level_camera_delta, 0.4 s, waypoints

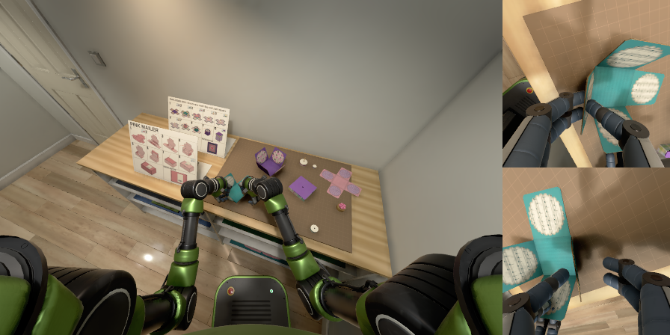R -18 727 398, -15 98 15, 69 22 -69, 43, tips 0 -31 146, 12 30 146, -12 29 146. L -125 730 401, 15 97 17, 66 -23 72, 0, tips 0 7 145, 12 -7 146, -12 -7 146. Base. Head 0 52. Camera 807, 0 79 62, 100 0 0

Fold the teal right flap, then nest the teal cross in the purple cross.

R487500505501500501484t500509500i500493500m500491500 L499501501500500500500t500491496i500511495m500508497 B500500500
